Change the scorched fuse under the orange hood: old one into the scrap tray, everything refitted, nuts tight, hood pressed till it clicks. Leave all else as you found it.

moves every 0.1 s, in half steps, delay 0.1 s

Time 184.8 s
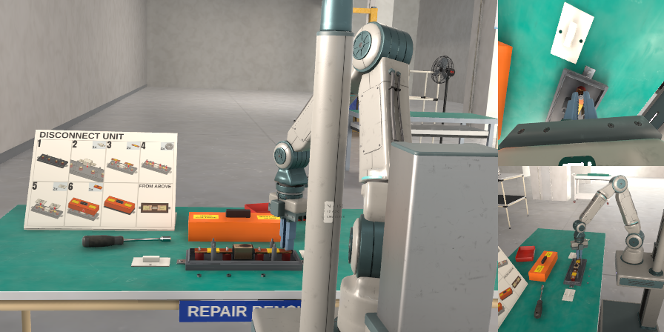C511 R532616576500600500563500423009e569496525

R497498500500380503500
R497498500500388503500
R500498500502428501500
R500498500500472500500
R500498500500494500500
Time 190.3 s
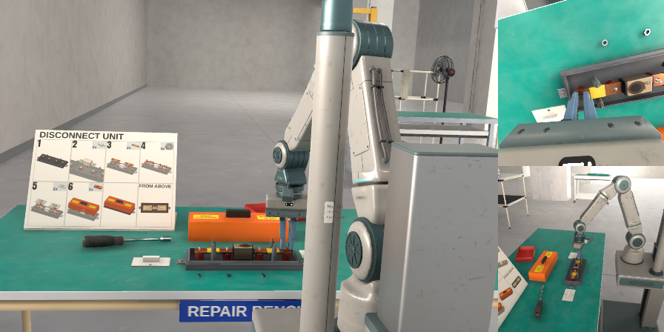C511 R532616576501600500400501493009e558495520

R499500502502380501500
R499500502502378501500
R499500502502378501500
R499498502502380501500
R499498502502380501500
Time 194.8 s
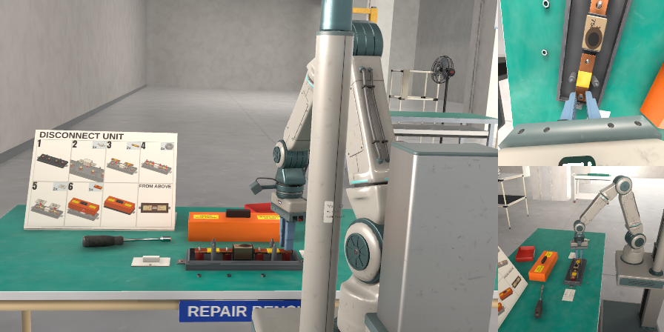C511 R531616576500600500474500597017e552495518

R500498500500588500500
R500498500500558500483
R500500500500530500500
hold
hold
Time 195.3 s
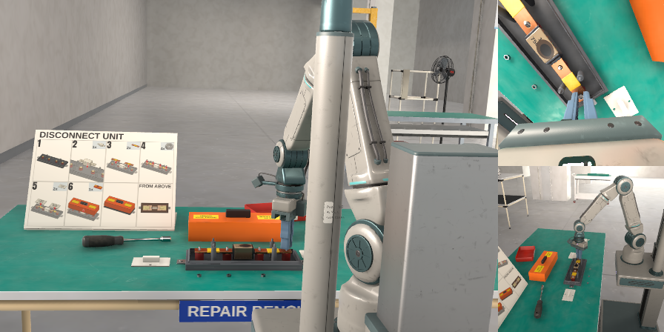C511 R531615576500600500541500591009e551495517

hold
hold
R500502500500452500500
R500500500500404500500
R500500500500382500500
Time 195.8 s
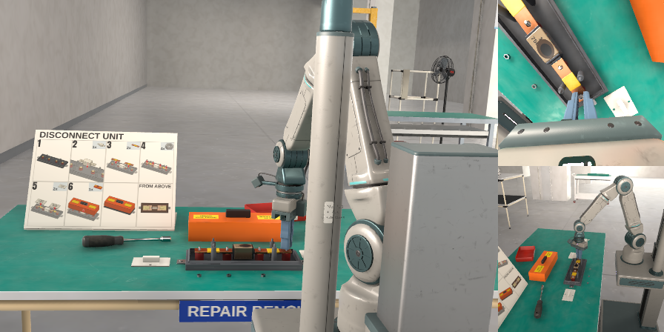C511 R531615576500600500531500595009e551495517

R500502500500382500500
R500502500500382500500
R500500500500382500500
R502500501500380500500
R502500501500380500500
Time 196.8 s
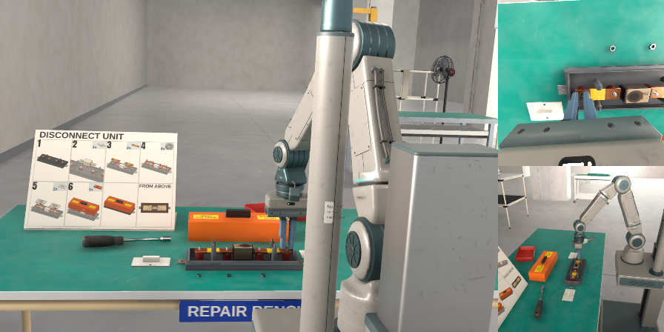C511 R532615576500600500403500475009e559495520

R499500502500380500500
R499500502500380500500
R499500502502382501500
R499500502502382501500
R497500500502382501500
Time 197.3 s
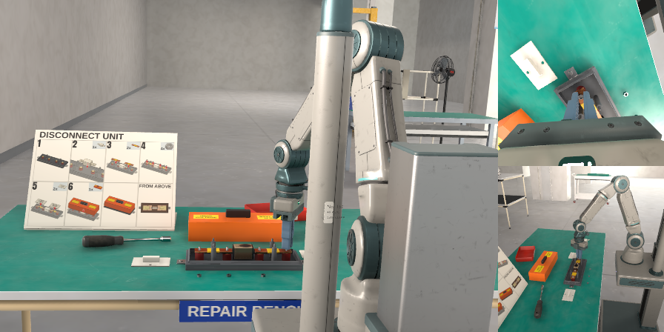C511 R532615576500600500476500403009e564495522

R497500500500380500500
R497500500500380500500
R497500500502382501500
R497500500502382501500
R498498499500382500500
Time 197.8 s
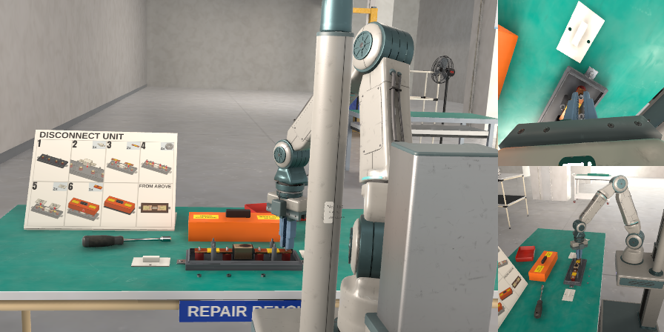C511 R532615576501600500574500433009e569496525

R500496500500390500500
R500496500499430502500
R500496500499472502500
hold
hold
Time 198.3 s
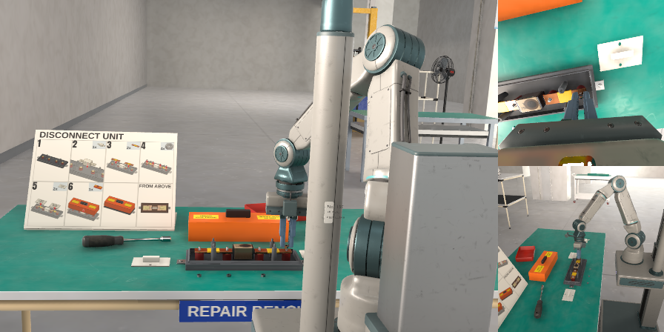C511 R532615576500600500600500501009e575498527

hold
R500494500
R501488498
R507472495500508500500
R518462489500518500500
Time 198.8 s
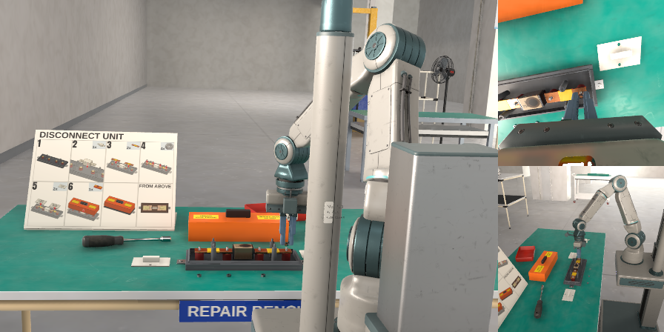C511 R532613576500600500600500500009e575497526

R539464473500546500500
R563480459500572500500
R575500451500586500500
R571522453500582500500
R550550469498556499500
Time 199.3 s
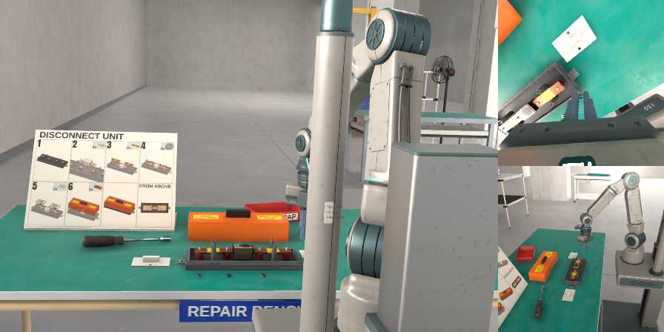C511 R545608567500600501586501448009e572491508

R526570485498528499500
R508568496
R501552498
R498532499
R500520500
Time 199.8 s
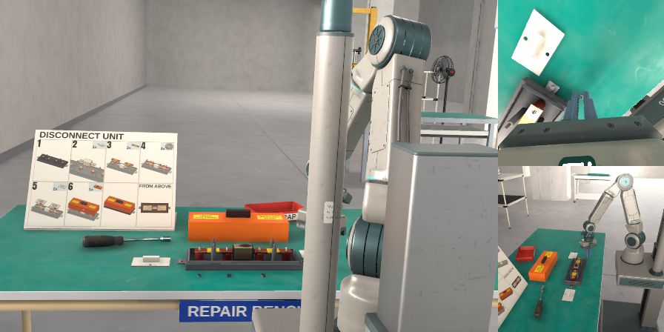C511 R550623564500600500574500433009e575493517

R500510500
R500506500
hold
hold
R500502500500500500510
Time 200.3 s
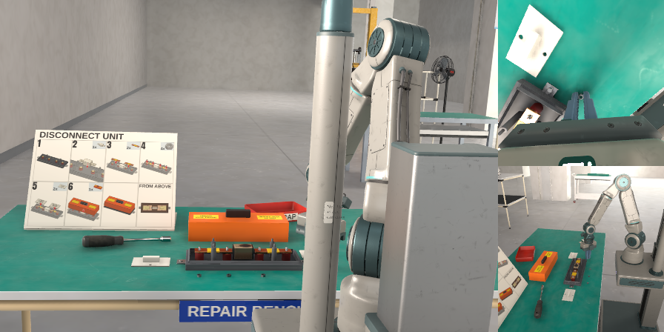C511 R550625564500600500574500433009e575494520

R500502500500500500507
hold
hold
R500498500
R500488500
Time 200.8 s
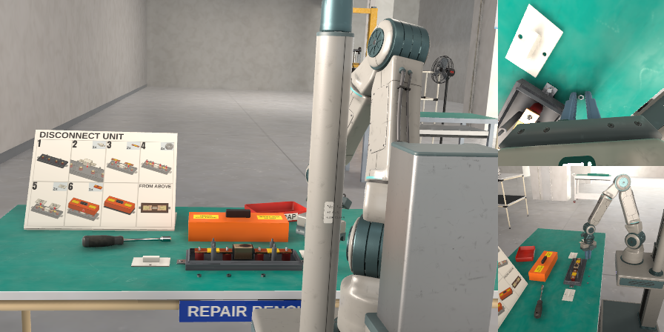C511 R550625564500600500574500433016e575495520

R500476500500500500516
R498458499
R497444500500502500500
R478430507500514500500
R455428517499530502500
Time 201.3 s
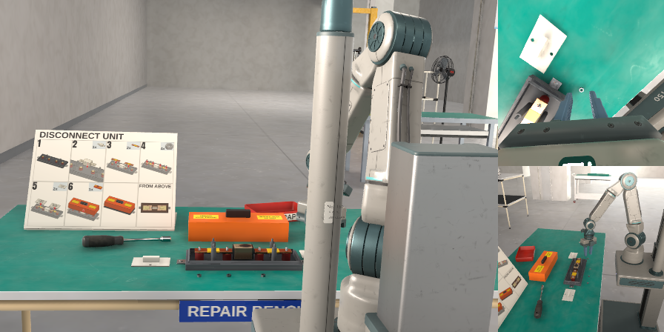C511 R549615564500600501573500432032e573492512

R424454525499550502500
R406486530497564500500e497512553
R398504534497568500500e493520576
R403504534500564500500e483522570
R423502526500552500500
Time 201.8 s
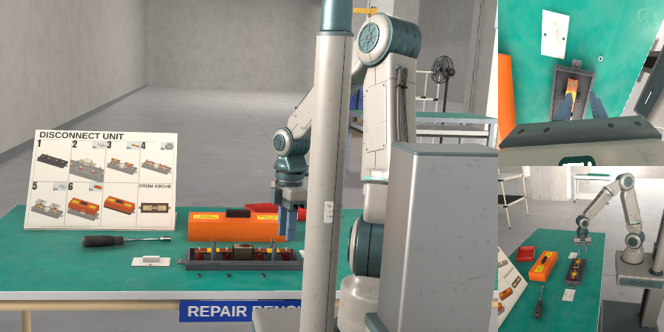C511 R528608571500600500532500405032e569493515

R446504517500538500500
R473508511500522500500
R490510502
R500508500
hold
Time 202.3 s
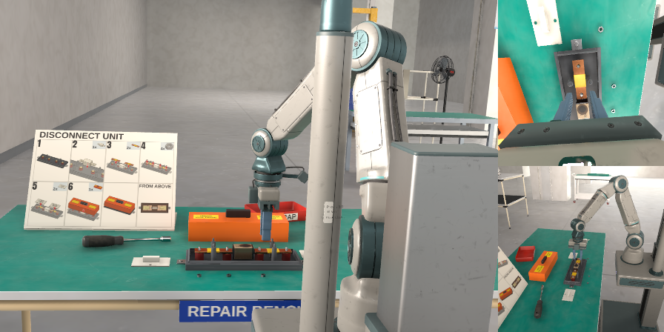C511 R518609575501600500509500400032e565496525

R500502500
hold
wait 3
R502514501
R502528501
R503534500500498500500
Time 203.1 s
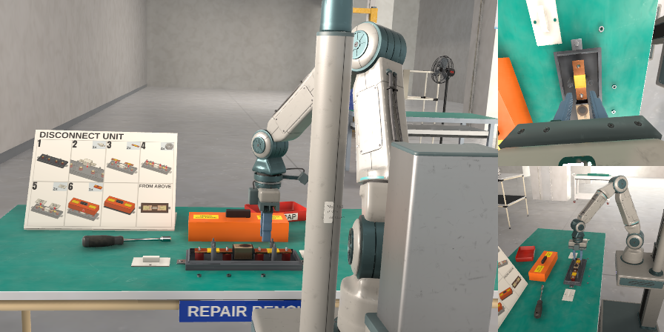C511 R518610575500600500509500400032e565497526

R501532498
R500522500
R499514502
R500506500
R501504498
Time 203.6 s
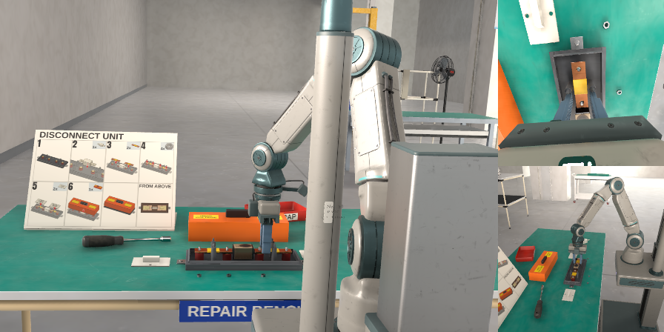C511 R518617575500600500510500400032e564499530

hold
R500500500500500500468
hold
hold
hold
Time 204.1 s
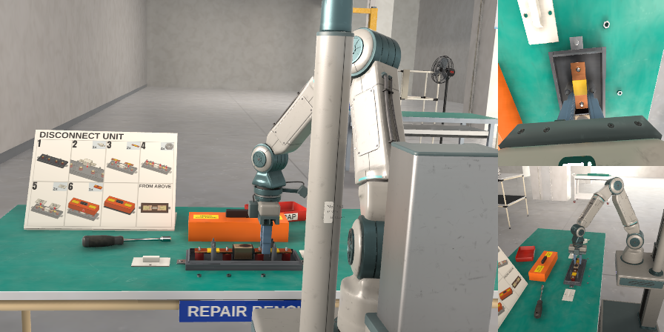C511 R518618575500600500510500400023e564499530

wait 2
R500494500
R500490500
R500484500
R500478500
R500462500
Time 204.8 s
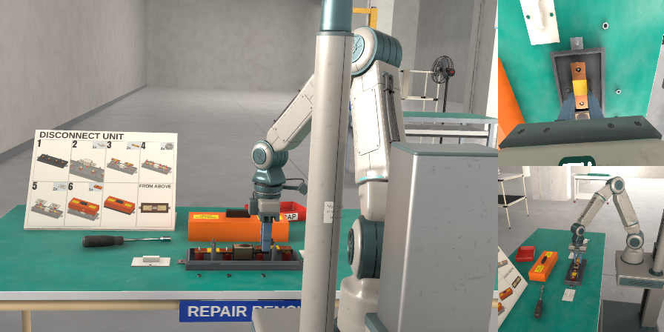C511 R518616575500600500510500400023e564498529

R499446504
R494438529
R486442556
R479464584
R474490599
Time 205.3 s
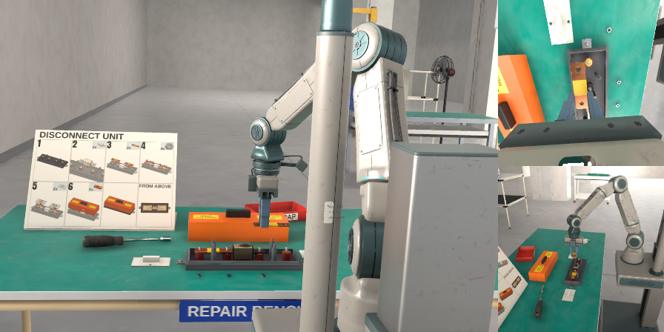C511 R516602583500600500510500400023e565496525

R475522597
R479546584
R487572552
R496588520
R502582501
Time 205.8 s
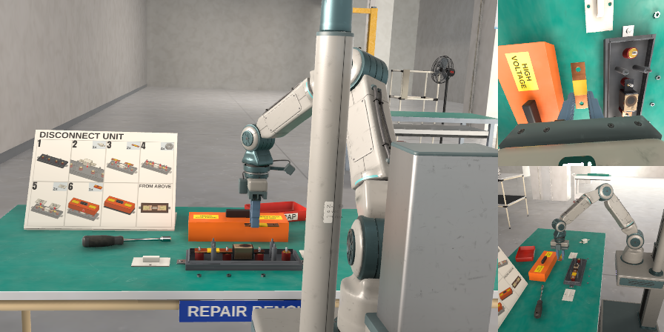C511 R511612603500600500510499400023e562509545

R500562497
R500538500
R498520499
R501510498
R501506498
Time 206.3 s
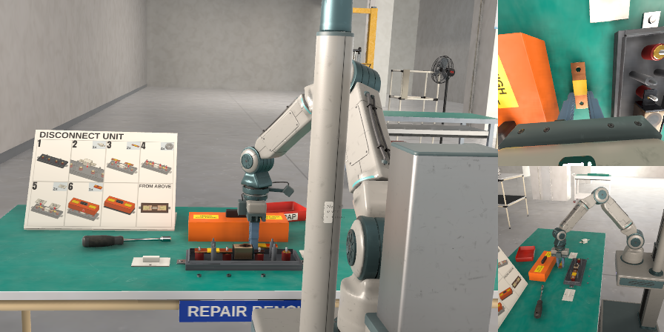C511 R511624602500600500510500400023e560514551

hold
R500500500
hold
hold
R500500500500500500510
R500500500500500500508
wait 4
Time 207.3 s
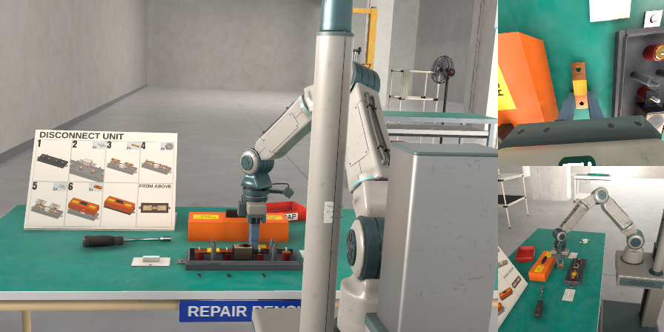C511 R511625602500600500510500400027e560514551

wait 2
R500494500
R500484500
R500468500
R503452500
R494436492
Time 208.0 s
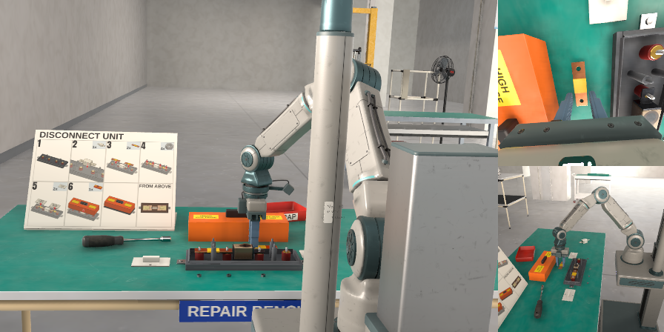C511 R511622602500600500510500400031e560513550

R481424479
R461434459
R440466438
R427494425
R424502420
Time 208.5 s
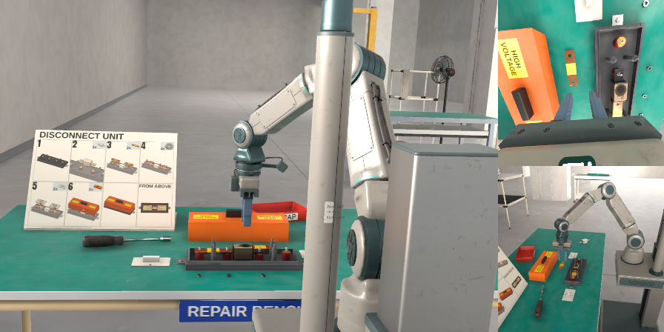C511 R504607595500600501510501400031e559506541

R427502422
R430502425e469496487
R441502437
R455502451499502502500
R471504470
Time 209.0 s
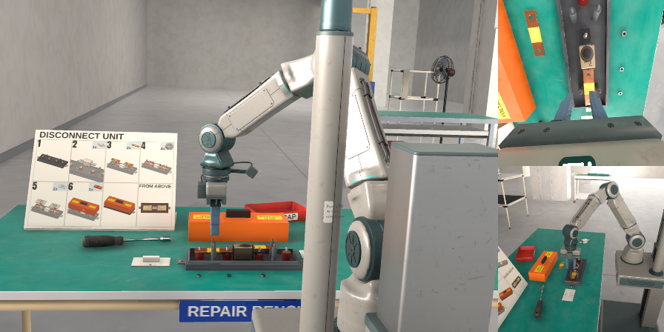C511 R486608575500600501510501400031e550504536

R488508487
R497510497
R500508500
hold
hold
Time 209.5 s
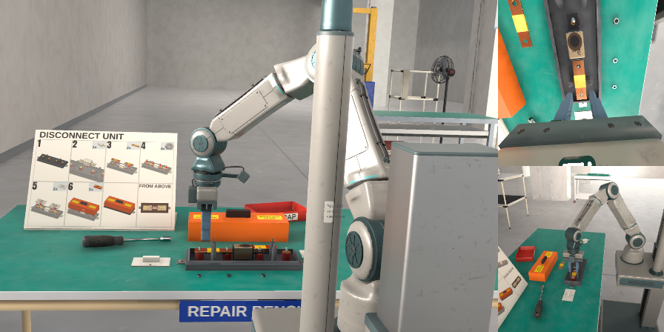C511 R482609571500600500509500400031e547504536

hold
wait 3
R502514501
R502528501
R500534500
R500530500501498498500
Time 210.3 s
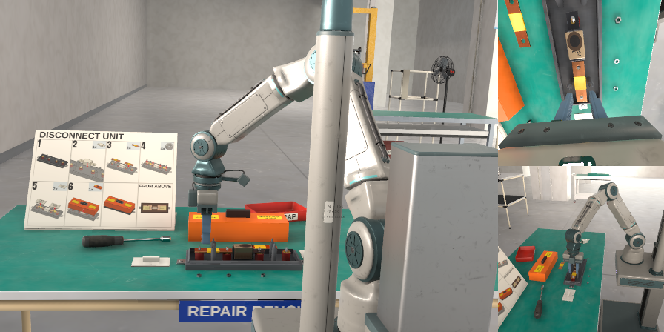C511 R482612571500600500509500400031e547505537

R501522498
R500514500500500500500
hold
R502502501
R500500500500500500469
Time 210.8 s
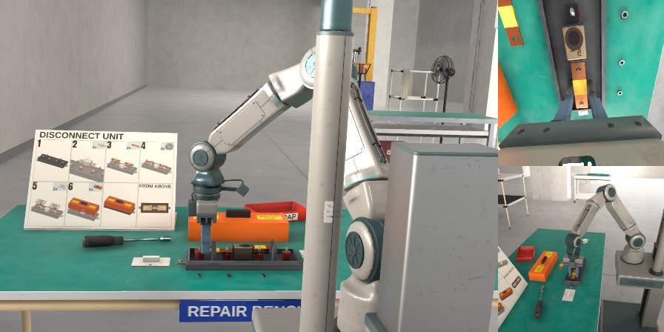C511 R482617571500600500509500400031e545507539

hold
R500500500
hold
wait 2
R500494500
R500490500
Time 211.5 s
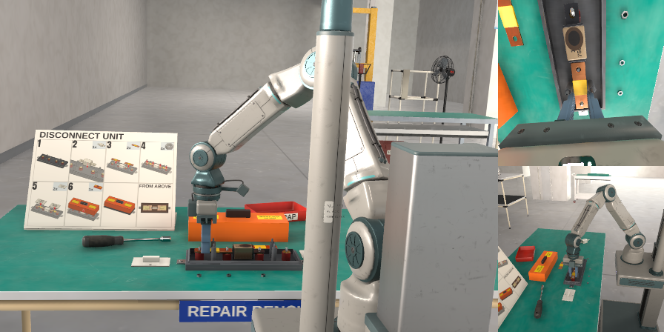C511 R482618572500600500509500400023e545507539

R500484500
R500478500
R500462500
R500446506
R498438530
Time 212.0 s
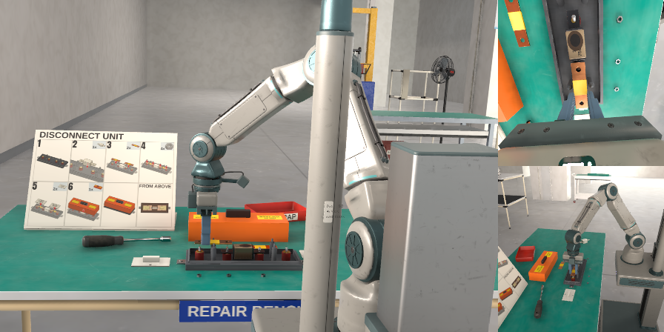C511 R482611572500600500509500400023e547505537

R495444561
R492466590
R493492604
R493522601
R493546586
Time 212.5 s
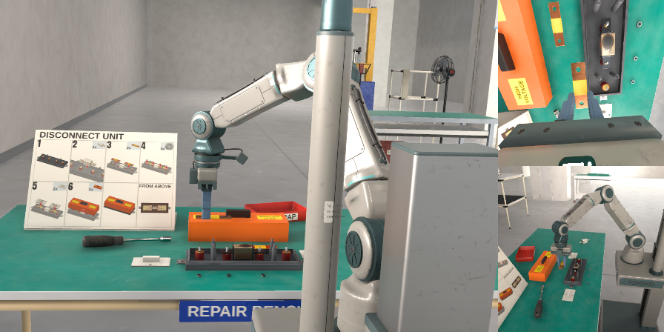C511 R480602591500600500509500400023e547509543

R496572551
R499588520
R500580500
R500562497
R500538500
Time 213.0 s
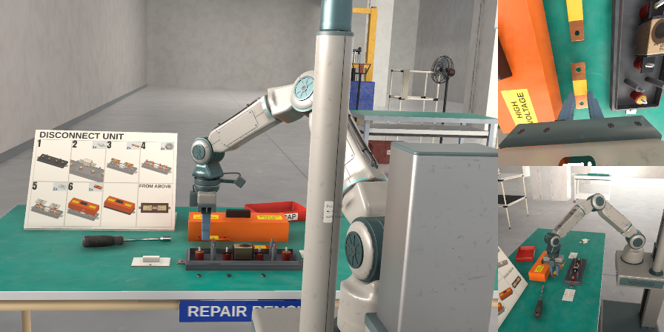C511 R480620600500600500509500400023e542521554

R500522500
R501510498
R501506498
hold
hold
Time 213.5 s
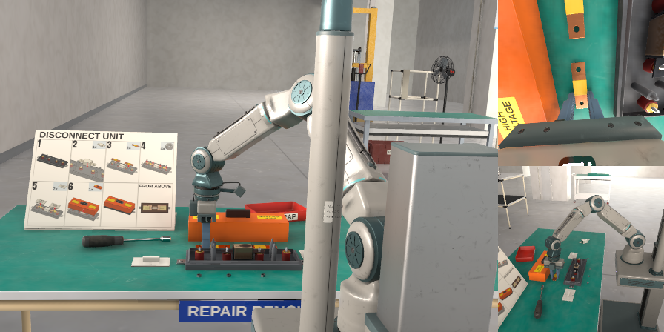C511 R480625600500600500509500400023e541523555

R500500500500500500510
R500500500500500500508
hold
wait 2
R500490500
R500482500
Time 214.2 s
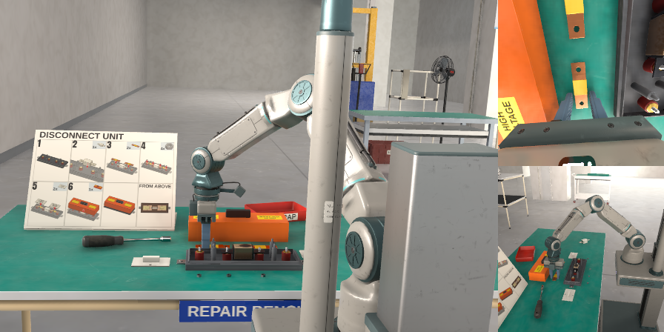C511 R480625600500600500509500400031e541523556

R500484500
hold
hold
hold
R503476500500500500515
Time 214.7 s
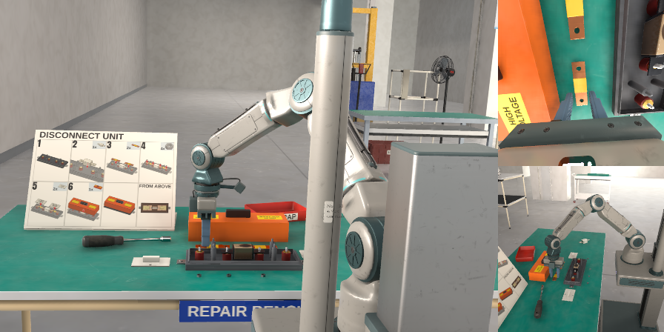C511 R480623600500600500509500400031e541522555

R503452500
R508430491e522470480
R518426479
R539446460
R559474440
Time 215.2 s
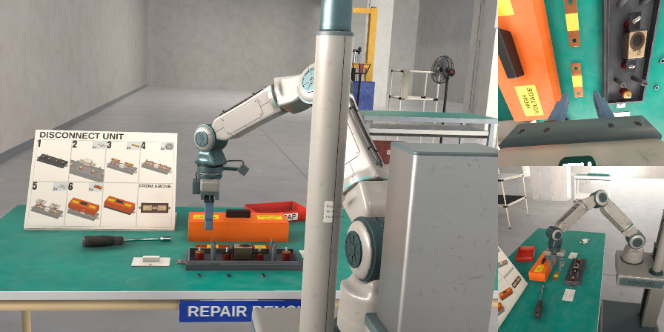C511 R482608598500600501509501400046e546516550

R568496429
R568500429
R564502434
R559502440
R547500451
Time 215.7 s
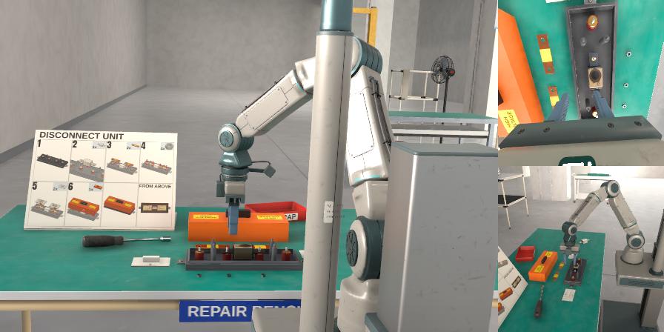C511 R499608580500600501509501400046e556502536

R533500465
R516506482
R505510494
R503510500
R500506500
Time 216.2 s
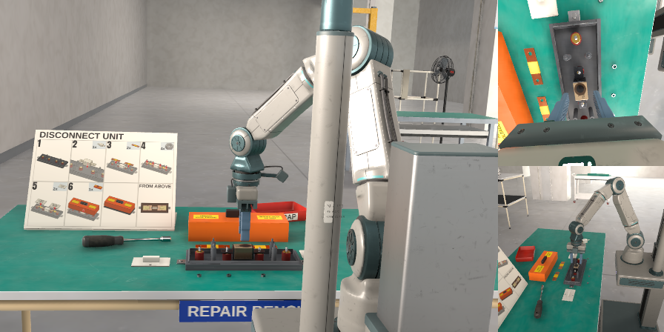C511 R505609574500600500509500400046e560498529

hold
hold
hold
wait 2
R502516501
R502532501500498500500
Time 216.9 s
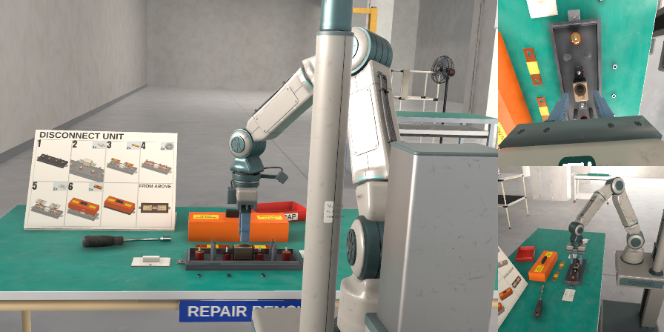C511 R505610574500600500509500400046e560499529

R500538500500496500500
R500534500
R500524500500498500500
R500516500
R500508500
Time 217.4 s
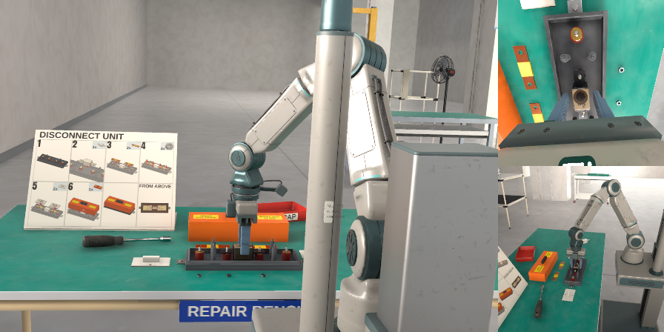C511 R505618574500600500512500401046e558501534

hold
hold
R500498500500500500460
R500500500500500500460
R500500500500500500460
R502500501500500500490
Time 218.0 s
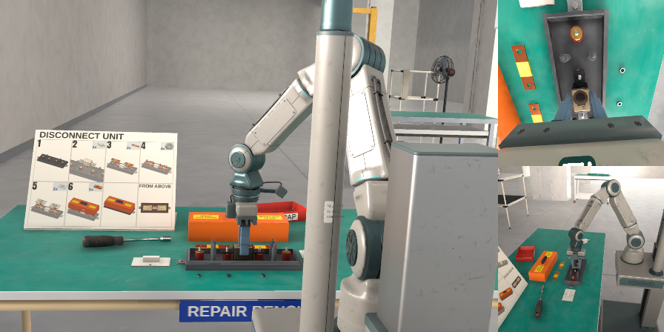C511 R505618574500600500512500401029e558502535

R502500501500500500490
R500500500500500500490
R500500500
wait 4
R500496500
R500490500
R500480500
R500472500
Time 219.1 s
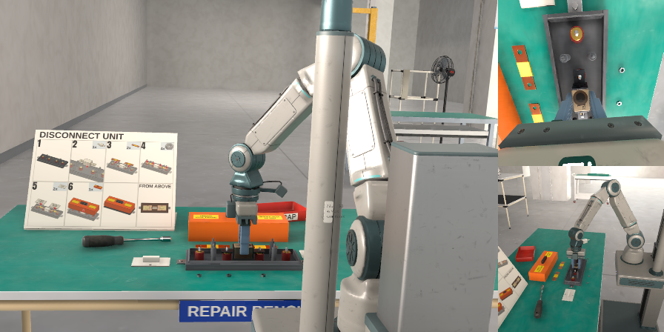C511 R505618574500600500512500401029e558501534

R500456500
R502440504
R506424521502498501500
R512424544502496501500
R519450576499494502500
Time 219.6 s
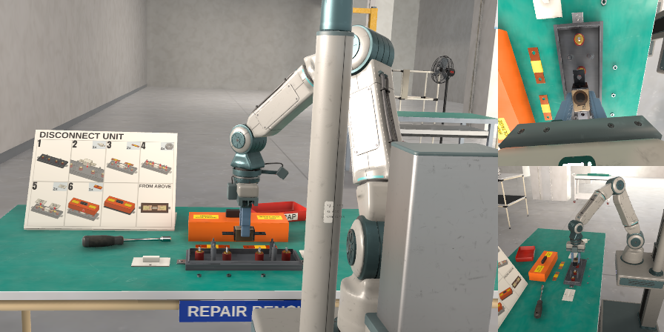C511 R506605575500600501512501401029e561498528

R525482600497492500500
R528500613500492500500
R528500613503492500500
R528498613503492500500
R528500613500492500500
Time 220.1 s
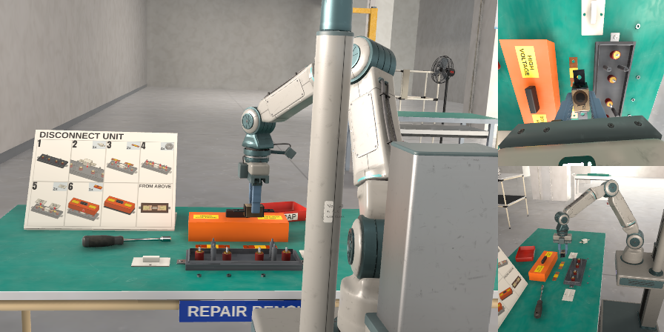C511 R512598600500600500519500402029e564504539

R528502613500492500500
R528502610502492501500
R528500610503492500500
R529500611503492500500
R528500613504492501500
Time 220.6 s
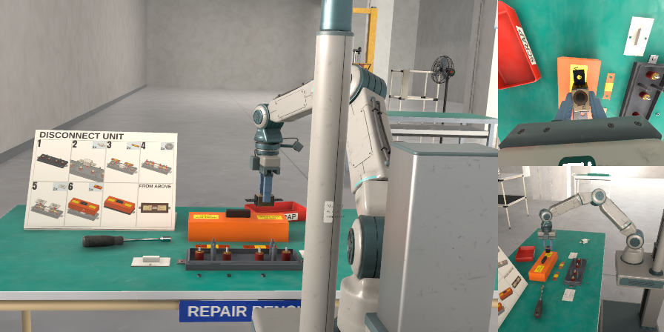C511 R519598629500600500526500403029e564519557

R528502613510490503500
R526500611526492504500
R528500610542492506500
R526498606549492507500e529508506
R525502600546494508500
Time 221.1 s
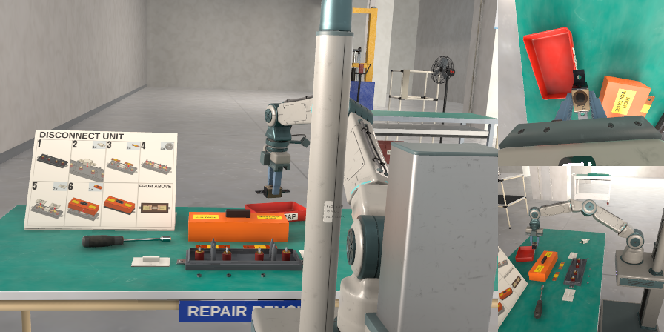C511 R526599658497599515533516407029e562535569

R516514574535496506500
R509524545521498502500
R503524518
R500516506
R500506500
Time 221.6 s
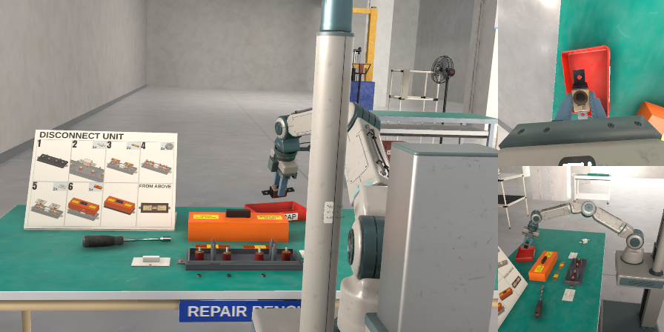C511 R530603675492592539536539415029e566539571

R498502499
hold
hold
hold
hold
hold
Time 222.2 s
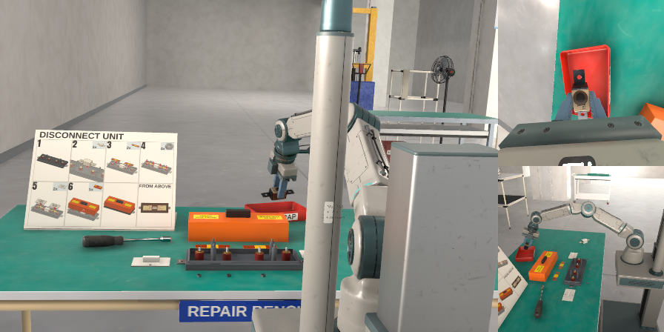C511 R530604675492592539536539415029e566539571

R497526500497498500500
R496552502
R497566503496500499500
R499556502496500499500
R498538499
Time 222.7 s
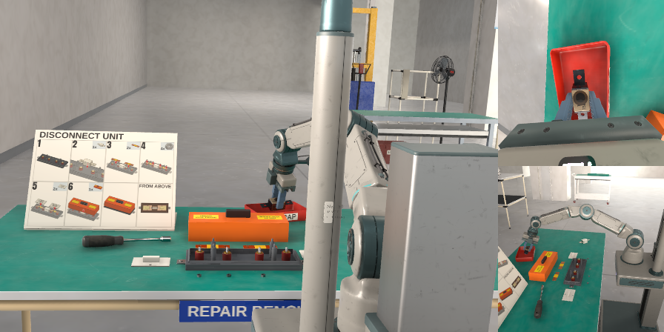C511 R530614675493593537536537414029e566544573

R500520500
R501510498
R501508498
hold
hold
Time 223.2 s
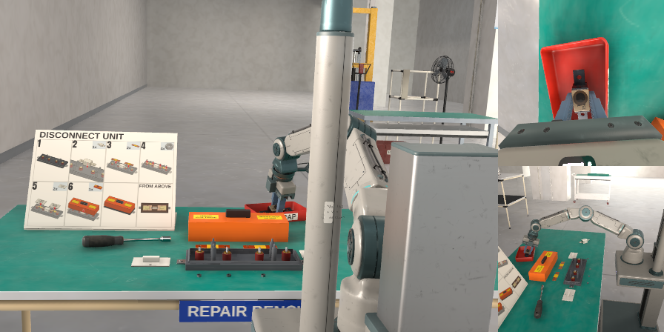C511 R529619675492593536536537414029e566546574

R500504500498500499511
hold
hold
hold
R500490500
